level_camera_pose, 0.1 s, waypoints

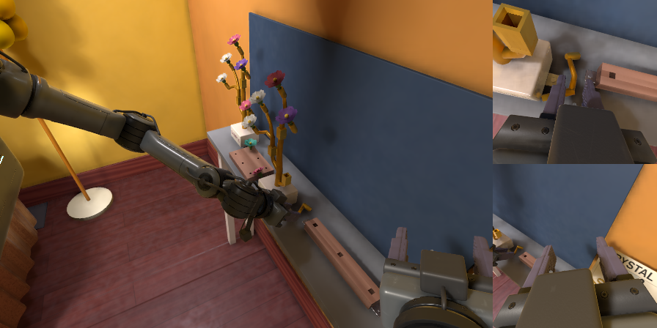R 224 282 179, 54 26 80, 83 -34 -44, 65. L 110 575 481, 65 66 37, 50 0 -87, 29. Base. Camera 616, -2 64 77, 100 3 0
R556571295554526580583466456065 L527644370565566537550500413029 B500500500

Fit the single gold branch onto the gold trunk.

L530647372565566537549500413000
